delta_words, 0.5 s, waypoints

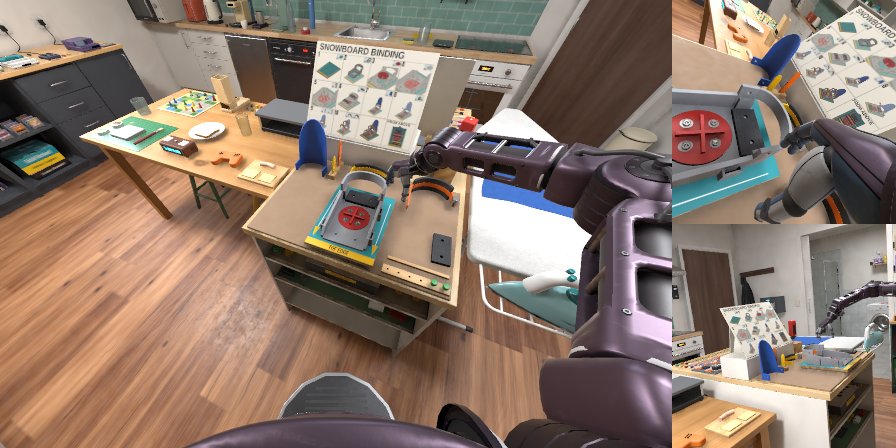R 172 429 485, -2 100 -4, -31 3 95, 67, tips 12 -1 104, 20 79 105, 5 79 105, -8 33 56, -18 32 50. Base. Head 0 50. Camera 572, 0 77 64, 100 0 0

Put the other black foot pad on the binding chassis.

R right 85 down 34 near 73 tipaway 1 ccw 34 tipleft 1 close 1t500500500i500500500m500500500r500500500l500500500 B500500500
